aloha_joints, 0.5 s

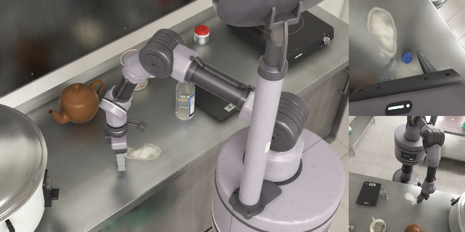R joints -22 70 86 -7 29 -43, 490 189 33, -1 0 -100, -85 53 0, 60. Torso joints 241. Camera -540 828 1553, 52 -44 -74, -64 -77 1
[-0.391, 1.218, 1.497, -0.127, 0.502, -0.752, 0.55, 0.241]

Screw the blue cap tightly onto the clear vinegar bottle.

[-0.391, 1.257, 1.473, -0.120, 0.479, -0.746, 0.55, 0.241]
